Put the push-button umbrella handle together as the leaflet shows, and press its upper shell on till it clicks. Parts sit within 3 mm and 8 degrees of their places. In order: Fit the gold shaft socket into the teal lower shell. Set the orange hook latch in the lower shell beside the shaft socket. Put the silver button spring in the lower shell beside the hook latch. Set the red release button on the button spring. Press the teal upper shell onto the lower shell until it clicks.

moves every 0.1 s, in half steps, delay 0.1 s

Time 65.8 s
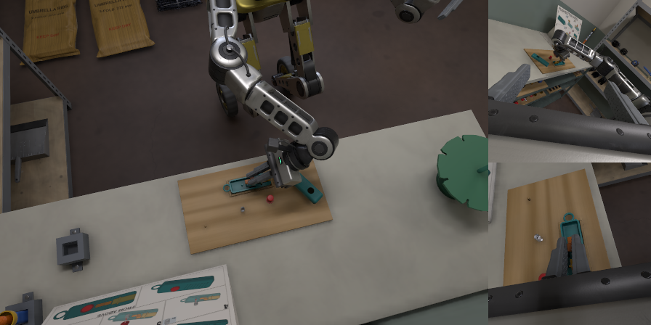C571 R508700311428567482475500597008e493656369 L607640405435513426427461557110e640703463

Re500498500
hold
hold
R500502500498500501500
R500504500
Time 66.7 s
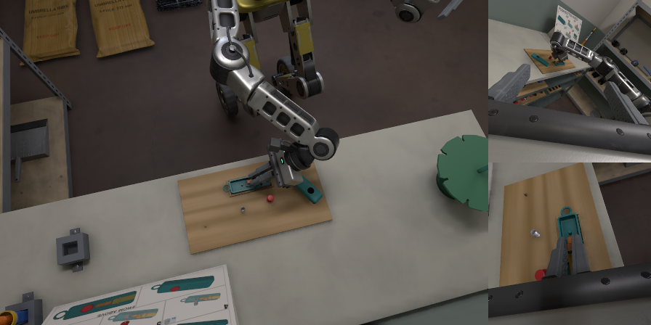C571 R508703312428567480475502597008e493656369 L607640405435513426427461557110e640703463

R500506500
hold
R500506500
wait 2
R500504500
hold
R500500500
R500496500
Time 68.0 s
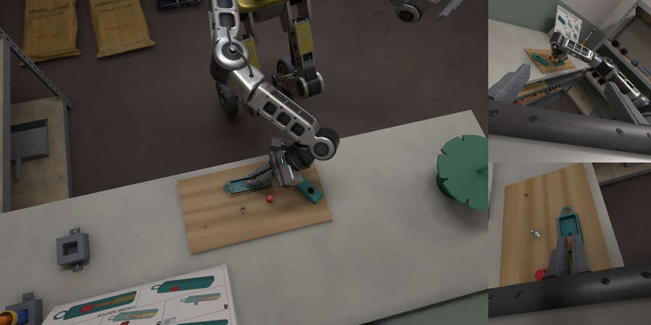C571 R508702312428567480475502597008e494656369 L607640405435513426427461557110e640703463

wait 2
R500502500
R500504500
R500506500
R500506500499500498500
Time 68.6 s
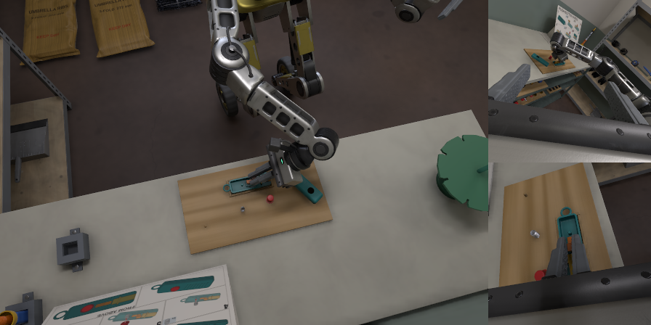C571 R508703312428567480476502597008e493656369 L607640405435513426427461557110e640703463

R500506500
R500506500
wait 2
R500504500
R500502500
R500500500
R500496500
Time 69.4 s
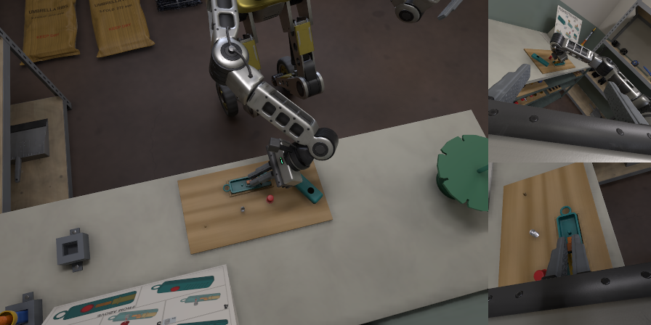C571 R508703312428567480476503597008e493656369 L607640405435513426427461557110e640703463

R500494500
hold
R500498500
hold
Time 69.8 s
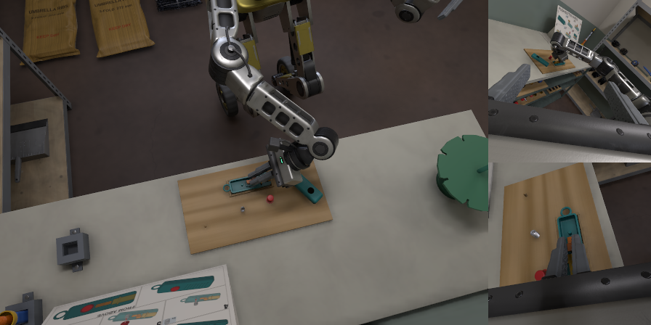C571 R508702312429567480476503597008e493656369 L607640405435513426427461557110e640703463

hold
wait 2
R502500499503500501500
R502502499505500502500
hold
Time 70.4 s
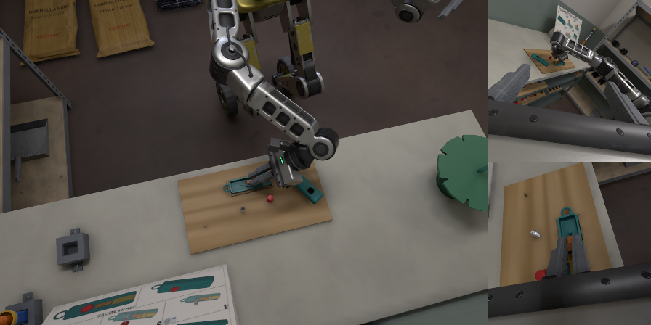C571 R508702312428567481476501597008e493656369 L607640405435513426427461557110e640703463

hold
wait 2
R499502498501500502500
R499506498499500503500
R500508500
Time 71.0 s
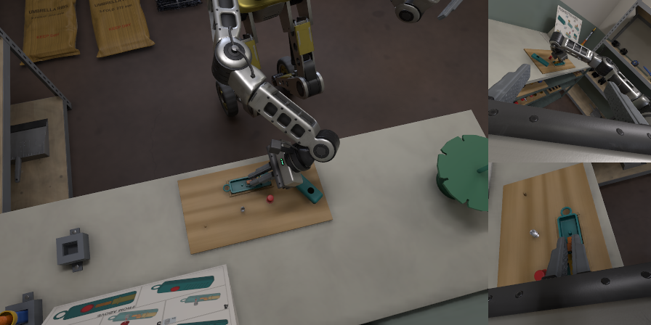C571 R508703311427566482476500597008e495656369 L607640405435513426427461557110e640703463

R501506502499500503500
hold
hold
hold
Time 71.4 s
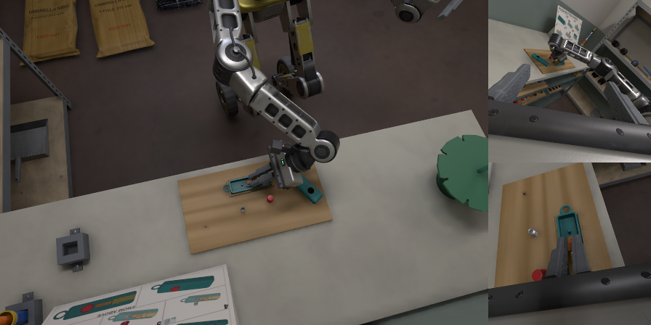C571 R508704312426565481476500597008e495657369 L607640405435513426427461557110e640703463

R500502500
hold
R500504500
R500506500
hold
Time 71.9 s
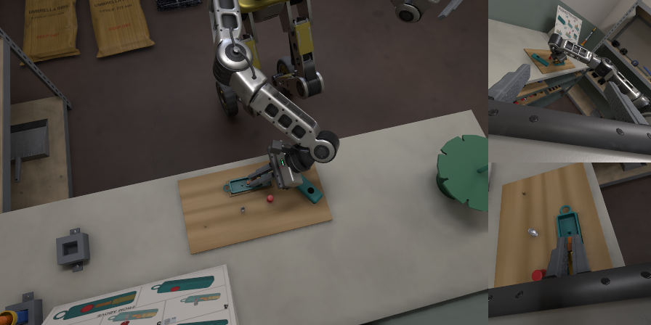C571 R508704312427565481476501597008e495657369 L607640405435513426427461557110e640703463

R500502500500500500510
R500502500
hold
hold
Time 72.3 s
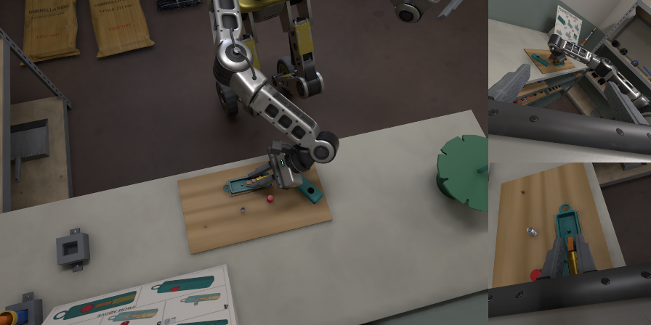C571 R508705312427565481476500597018e495658369 L607640405435513426427461557110e640703463

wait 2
R500492500
R499482498500498500500
R498476494498492501500
R497474493499484503518
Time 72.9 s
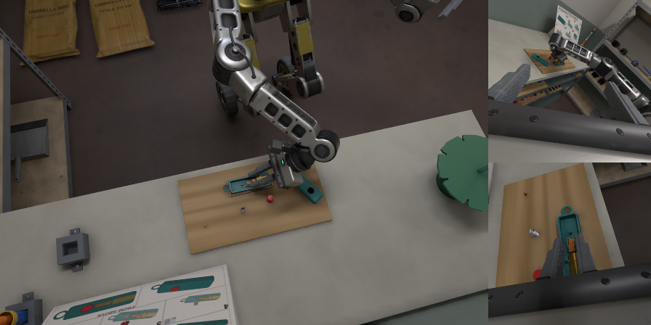C571 R508703311427565480474501597018e495657369 L607640405435513426427461557110e640703463

R497480488499476503500
R496488484499468503500
R495494483499466503500
R495494483498466505500
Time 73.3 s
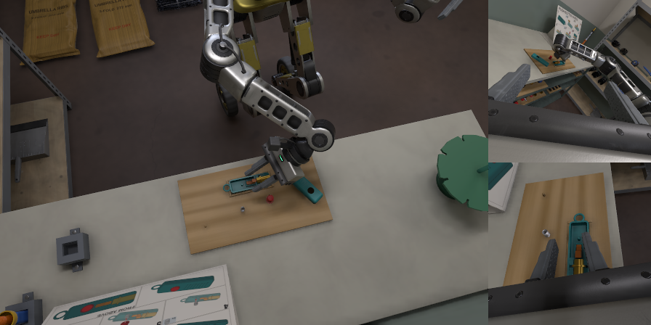C571 R507699308431563465455501589036e488653369 L607640405435513426427461557110e640703463

R495494483498464505500
R496494484499464503500
R496496484499466503500
R495496483497466503500
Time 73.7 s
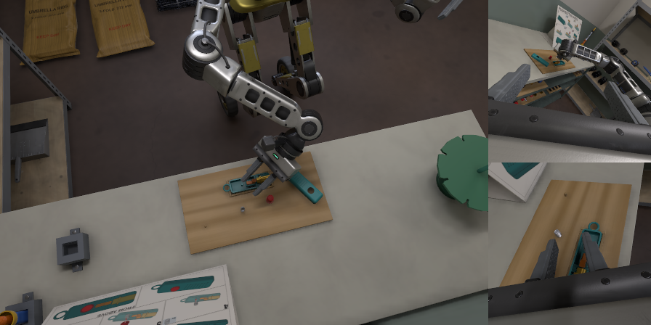C571 R507698305441561446433500574036e478651369 L607640405435513426427461557110e640703463

R495498483496464501500
R495498483496464501500
R495498483497466503500
R495498483497466503500e456494513
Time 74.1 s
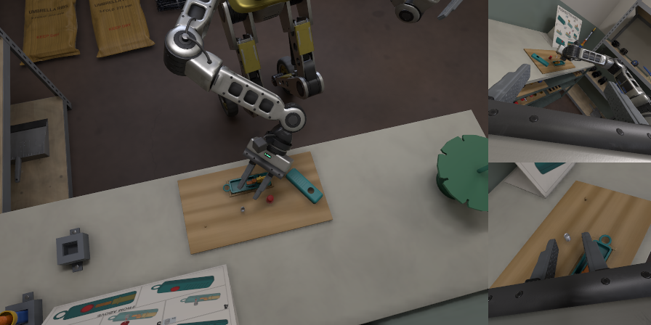C571 R506697301457558431415500553036e468650371 L607640405435513426427461557110e640703463

R495500483496464501500e453490517
R496502484496464501500e451500517
R496502484496464501500e454504519
R495504483497464499500
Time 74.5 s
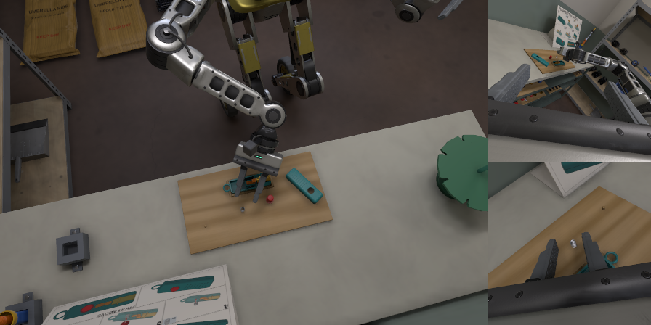C571 R505697297476556420404500528036e457649374 L607640405435513426427461557110e640703463

R497502482497466499500
R495502483496466500500
R497504486496468501500
R496506489496472501500
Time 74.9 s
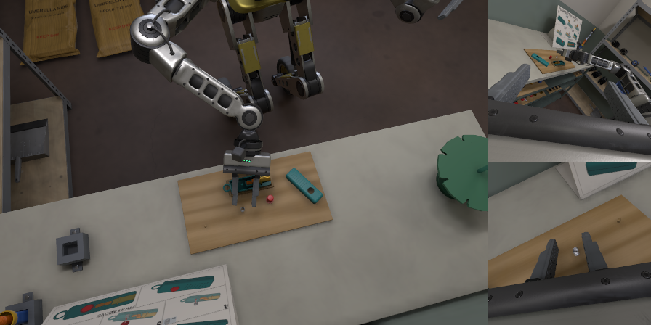C571 R504698293498553415400500502036e448650379 L607640405435513426427461557110e641703463

R498506490497480499500
R498506494499488498500
R499504498
hold
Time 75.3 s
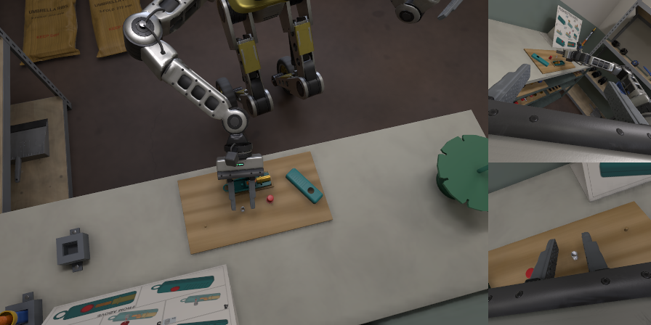C571 R503699292510552415401500489036e443652382 L607640405435513426427461557110e641703463

hold
hold
R500508500500500500489
R500516500
R500524500
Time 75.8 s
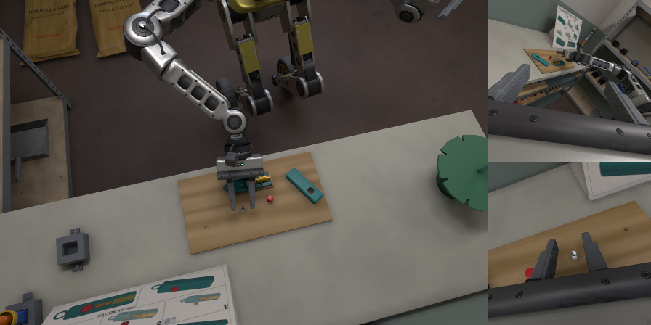C571 R503700292510552415401500489036e443652382 L607640405435513426427461557110e641703463

R500530500
R500526500e507506495
R500514500e507500495
R500504500
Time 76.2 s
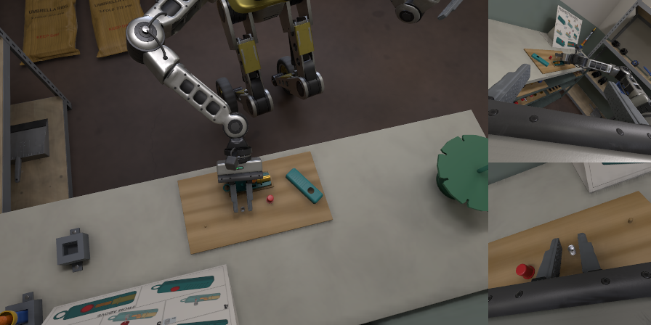C571 R503706292510552415401500489025e444654381 L607640405435513426427461557110e640703463

hold
hold
R500500500500500500483
hold
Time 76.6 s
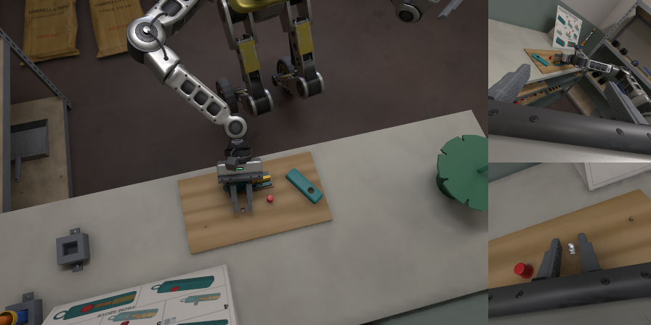C571 R503706292510552415401500489025e444654381 L607640405435513426427461557110e640703463

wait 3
R500500500500500500496
hold
hold
R499494503
R500486506500496500500
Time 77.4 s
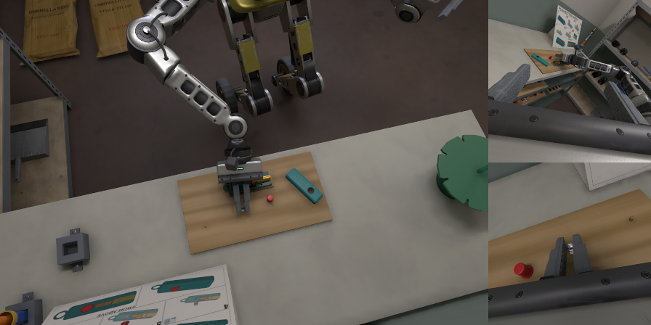C571 R503706292510552415401500489011e445654381 L607640405435513426427461557110e640703463

R500476517500492500500
R500472528500488500500
R499474541498482501500
R500480548500478500500
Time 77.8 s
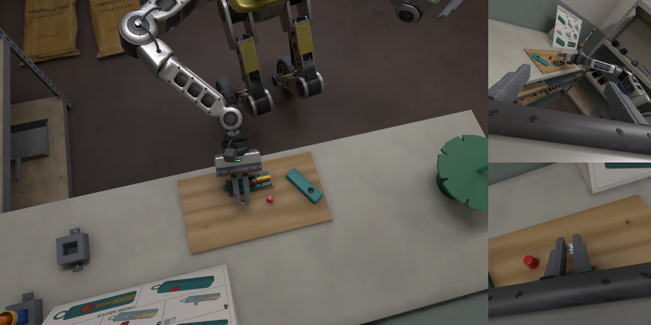C571 R503701297516552416402500481011e440652384 L607640405435513426427461557110e640703463

R500488548500478500500
R501498545500480500500
R498506533500484500500
R499512520500490500500
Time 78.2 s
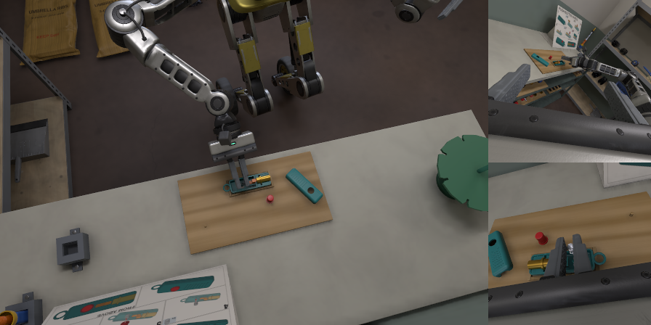C571 R503699307529552419406500466011e432653392 L607640405435513426427461557110e640703463

R501514508
R499512503
R500506500
hold
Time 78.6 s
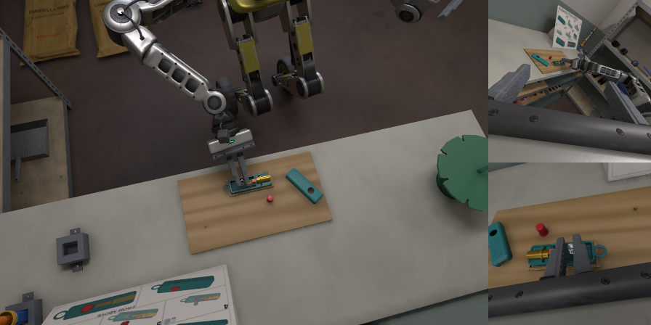C571 R503701309531552420407500464011e430654394 L607640405435513426427461557110e640703463

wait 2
R500502500
R500504500
R500508500497500499500
R500510500
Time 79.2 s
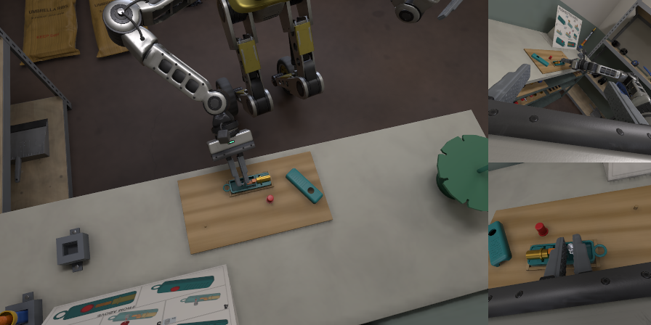C571 R503702309531552420407500464011e430654394 L607640405435513426427461557110e640703463

R500508500
R500504500
R500502500
hold
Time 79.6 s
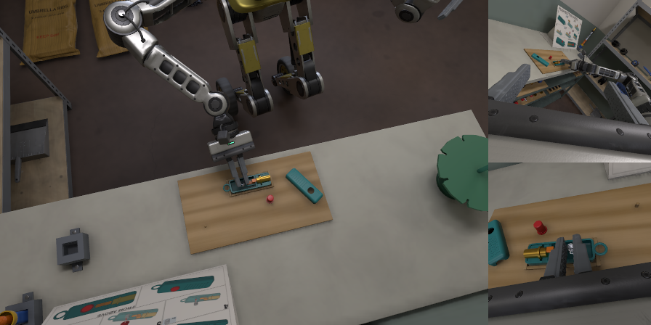C571 R503704309531551420407500464011e430655394 L607640405435513426427461557110e640703463

hold
R500502500
R500504500
R500504500
R500504500
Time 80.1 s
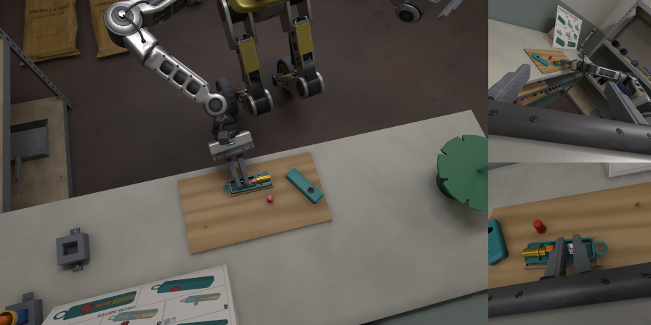C571 R503704309531551420407500464011e430655394 L607640405435513426427461557110e640703463

R500506500
R500504500500500500510
R500502500500500500507
hold
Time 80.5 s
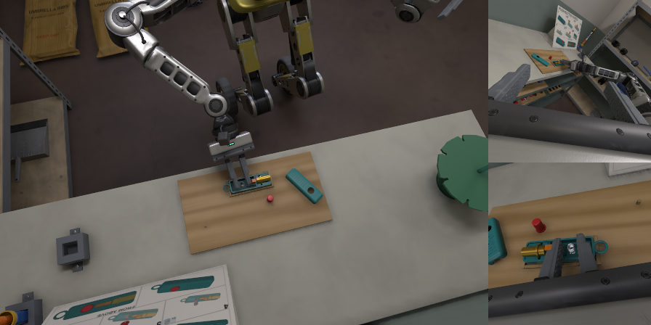C571 R503705309531551420407500464021e430655393 L607640405435513426427461557110e640703463

hold
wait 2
R500492500
R502484499
R512474493500504500500e510486492
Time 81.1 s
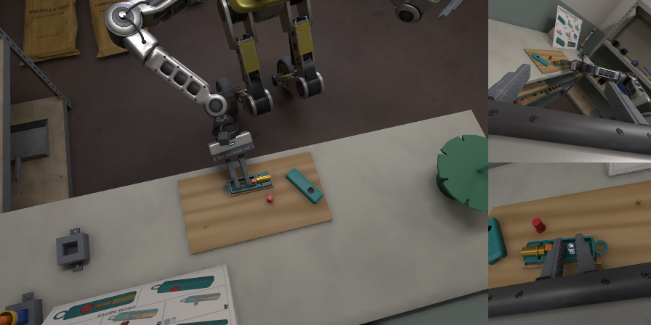C571 R503705309531551420407500464018e430655393 L607640405435513426427461557110e640703463

R526470485501506502524e525482475
R545474478503508501500e544484459
R559484470502512499500e561486448
R563496468502512499500e569490447
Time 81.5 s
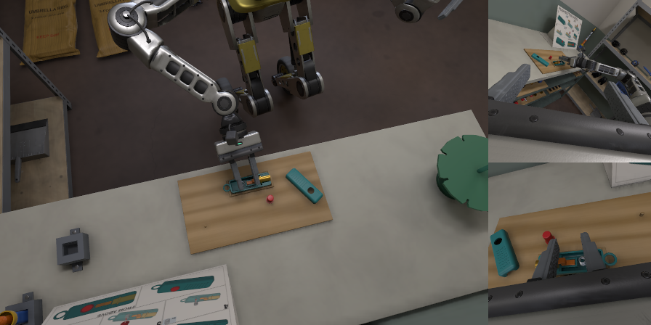C571 R509699306528551419405500467042e435652388 L607640405435513426427461557110e640703463

R555502471503510501500e566496454
R538506481502508499500e546500471
R522510491500504500500e526498485
R509506496e514502492
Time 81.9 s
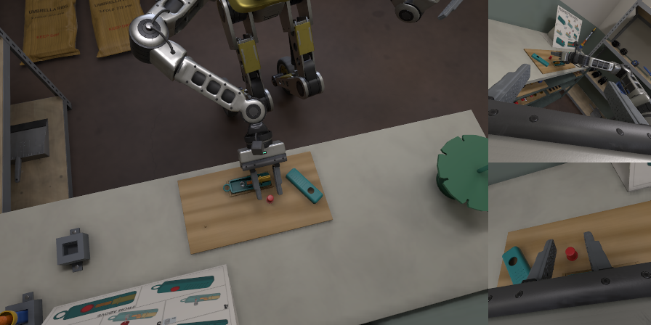C571 R521699300521553418403500475042e448650379 L607640405435513426427461557110e640703463

hold
hold
hold
R500508500500500500488
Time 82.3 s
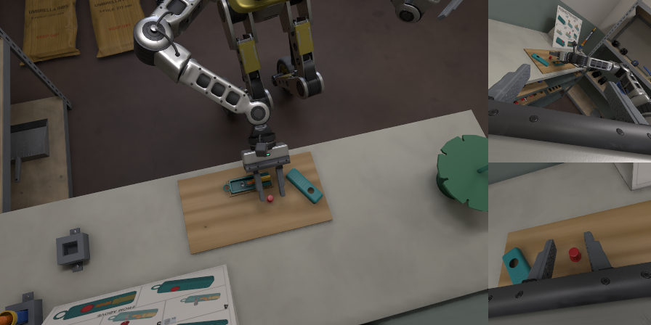C571 R522700299521553417403500476042e450651378 L607640405435513426427461557110e640703463

R497518499
R499526498
R500532500
R500526500
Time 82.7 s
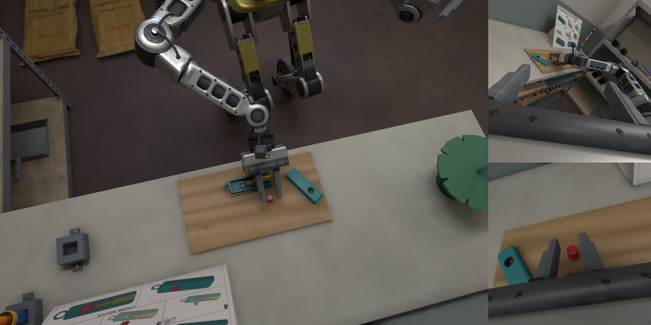C571 R522703299521553417403500476030e450652378 L607640405435513426427461557110e640703463

R500516500
R500506500
hold
hold
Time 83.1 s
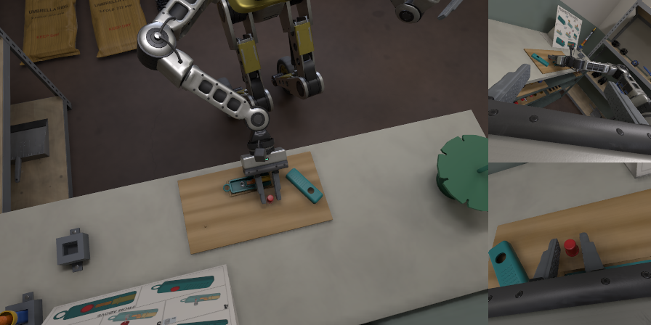C571 R522707299521553417403500476030e451654377 L607640405435513426427461557110e640703463

R500500500500500500481
hold
hold
hold
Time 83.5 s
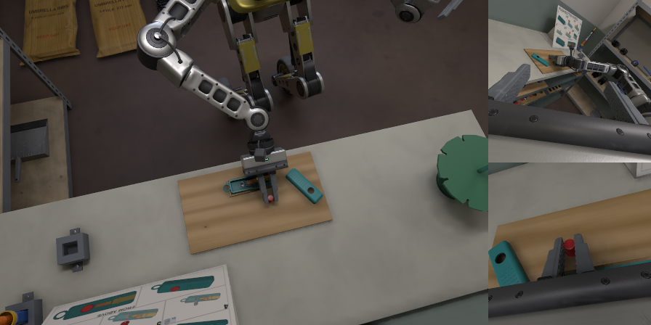C571 R522707299521553417403500476015e451654377 L607640405435513426427461557110e640703463

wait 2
R496492501
R490482506500496500500
R472470516500488500500
R454462525500480500500
R438468533499474498500e419484562
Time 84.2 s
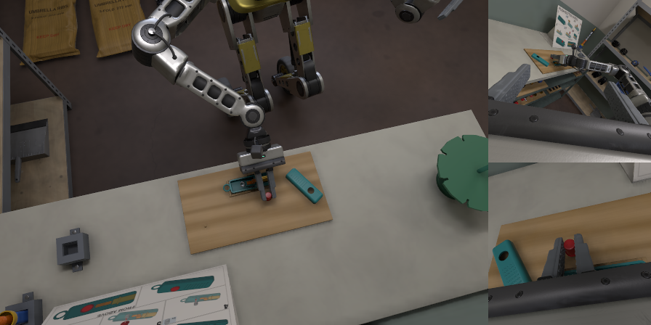C571 R519703301524553418404500472015e446653380 L607640405435513426427461557110e640703463

R434478535499472498500
R447494528500478500500
R466506518500486500500
R484510509500492500500
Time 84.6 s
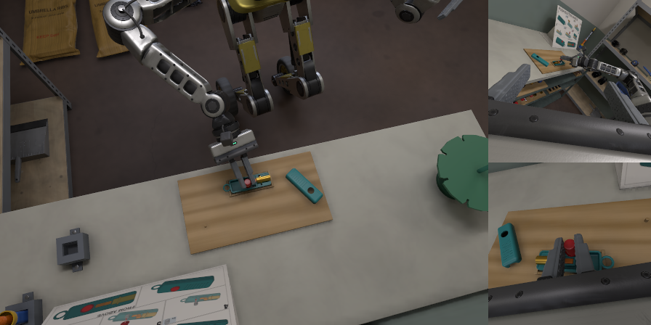C571 R505698308539552424411500454015e430651394 L607640405434513426427461557110e641703463

R494510502
hold
hold
hold
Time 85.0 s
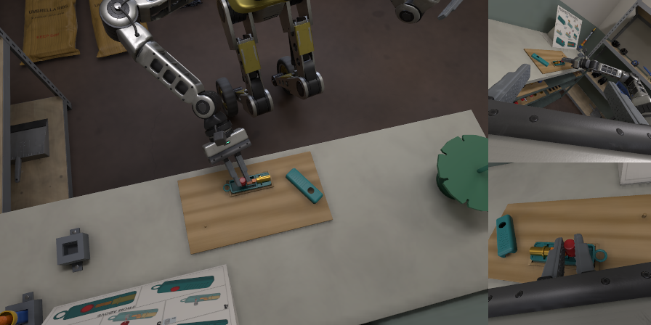C571 R503700309542552425413500451015e428652396 L607640405435513426427461557110e641703463

R500504500
R500506500498500501500
R500508500
R500510500
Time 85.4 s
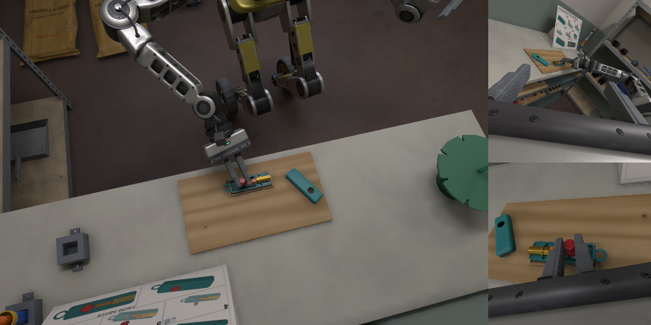C571 R503701309542551425413500451015e428653396 L607640405435513426427461557110e641703463

R500508500
R500506500
R500506500500500500500
hold
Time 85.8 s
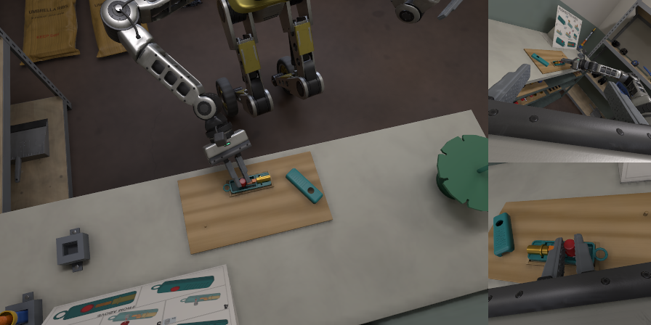C571 R503702309542551425413499451015e428653395 L607640405435513426427461557110e641703463

hold
R500504500
R500502500
R500498500
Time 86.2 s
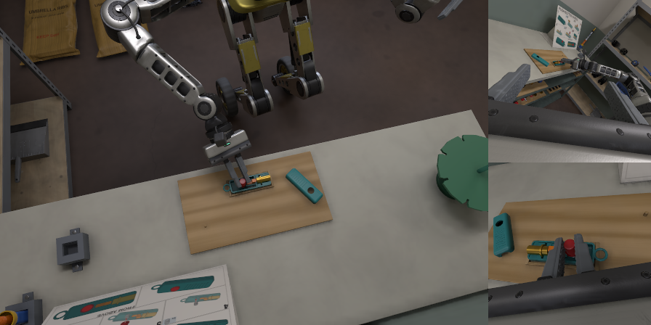C571 R503702309542551425413499451015e428653395 L607640405435513426427461557110e641703463

R500496500
R500494500
R500494500
hold
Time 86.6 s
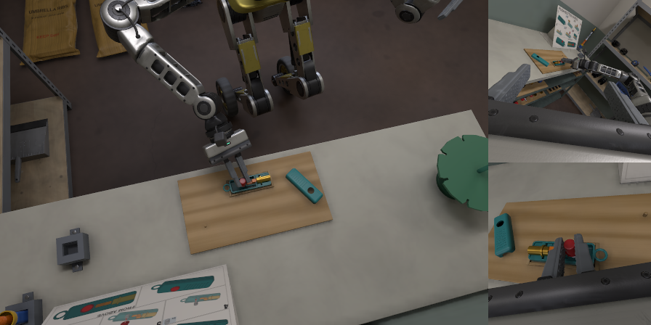C571 R503701309542551425413500451015e428653396 L607640405435513426427461557110e641703463

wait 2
R500502500
R500504500
R500506500501500502500
R500506500
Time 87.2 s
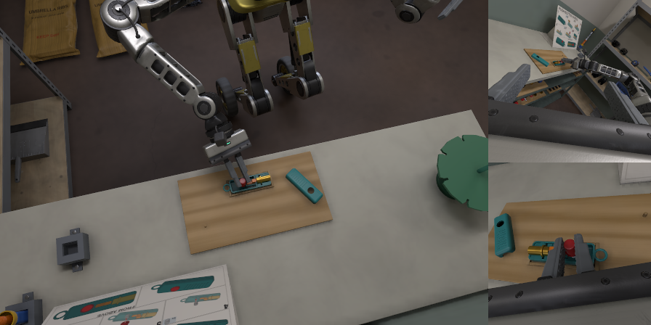C571 R503702309542551425413499451015e428653396 L607640405435513426427461557110e641703463

R500506500503500503500
R500506500
hold
hold
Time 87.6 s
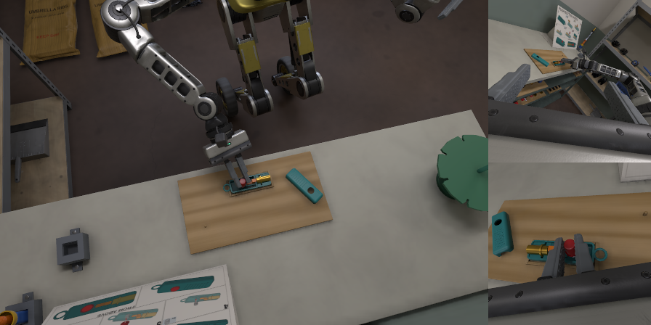C571 R503702308541553425413499451015e429653395 L607640405435513426427461557110e641703463

hold
R501504502
R501502502
R501498502
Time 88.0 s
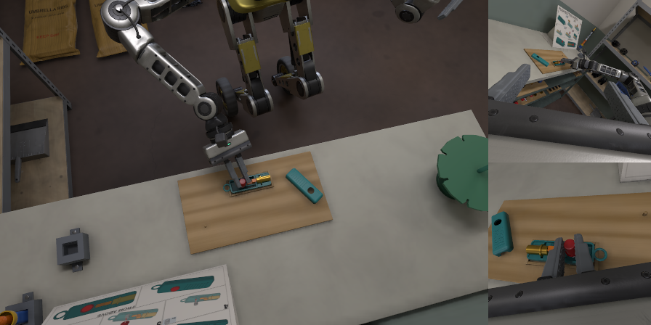C571 R503702309541553425413498451015e429653395 L607640405435513426427461557110e641703463

R500496500
R500494500
hold
hold
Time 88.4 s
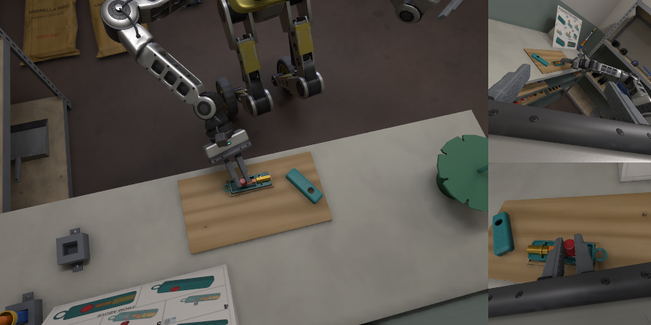C571 R503701309541553426413499451015e429653395 L607640405435513426427461557110e641703463

hold
R500498500499498498500
R500500500
R499502498497500497500
